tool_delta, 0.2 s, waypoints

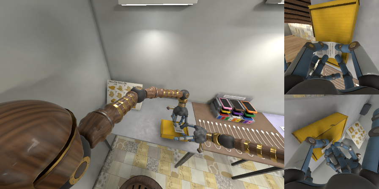R 342 764 384, -62 58 53, -16 -75 64, 27, tips 0 -26 179, 143 0 160, 0 20 179, -144 0 159. L 323 781 455, -8 89 -46, -59 33 74, 39, tips 0 29 178, 29 0 179, 0 -30 179, -30 0 179. Base. Head 25 42. Camera 1699, 0 67 74, 100 0 0

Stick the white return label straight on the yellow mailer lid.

R501500498500500500498t500503499i502500499m500500500r499500498 L499502506500500500512t500512505i500500500m500500500r492500503 B500500500
